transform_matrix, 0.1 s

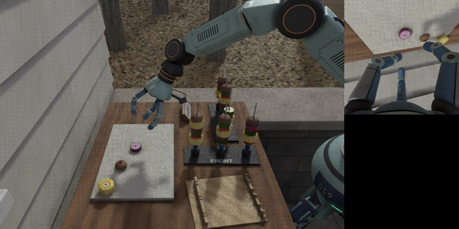R 530 -416 133, 52 -3 -85, 71 57 42, 53, tips 0 -8 146, 50 29 146, -33 19 147. Base. Camera 724 314 656, -31 -76 -57, -92 38 -1
matrix: -0.471 0.710 0.523 0.530 0.824 0.566 -0.026 -0.416 -0.315 0.419 -0.852 0.133; gripper: 0.053; thumb: 0.000 -0.008 0.146; index: 0.050 0.029 0.146; middle: -0.033 0.019 0.147
base: 0.000 0.000 0.000

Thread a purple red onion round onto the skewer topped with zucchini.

matrix: -0.465 0.708 0.532 0.566 0.824 0.565 -0.031 -0.423 -0.322 0.424 -0.846 0.094; gripper: 0.052; thumb: 0.000 -0.008 0.147
